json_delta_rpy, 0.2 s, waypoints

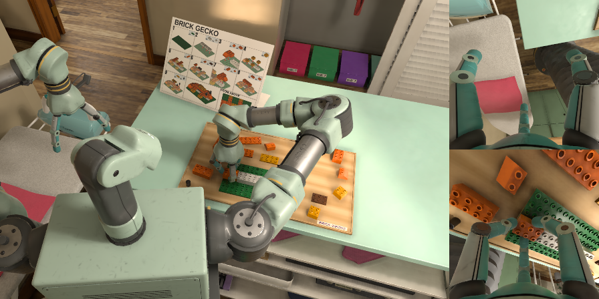R 420 -217 36, -2 -1 -100, -32 -95 2, 31, tips 0 -22 145, 20 12 146, -22 13 146. L 450 219 235, 0 0 -100, 0 -100 0, 142, tips 0 82 147, 71 -41 147, -71 -41 147. Base. Camera -279 -141 970, 65 -6 -76, -7 -100 2

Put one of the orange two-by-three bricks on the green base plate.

{"right": {"position": {"x": 0.3, "y": 0.3, "z": -1.1}, "rotation": {"roll": 0.4, "pitch": -0.9, "yaw": 0.1}, "grip": 0.24, "thumb": {"thumb_x": 0.0, "thumb_y": -2.0, "thumb_z": 0.0}, "index": {"index_x": 2.0, "index_y": 2.0, "index_z": 0.0}, "middle": {"middle_x": -2.0, "middle_y": 1.0, "middle_z": 0.0}}, "left": {"position": {"x": 0.4, "y": -0.1, "z": -0.1}, "rotation": {"roll": 0.0, "pitch": 0.1, "yaw": 0.0}}, "base": {"forward": 0.1, "left": 0.0, "turn_left": 0.0}}
